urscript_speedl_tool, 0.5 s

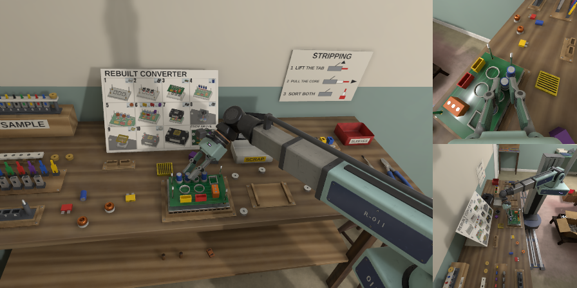R -21 679 650, -60 64 -49, -63 0 78, 16. Base. Camera 753, 6 64 76, 100 -9 0

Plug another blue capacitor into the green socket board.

speedl(in_tool([0.009, 0.000, -0.008, 0.00, 0.00, 0.00]), a=5)
rq_move(255)
set_base([0.000, 0.000, 0.000])
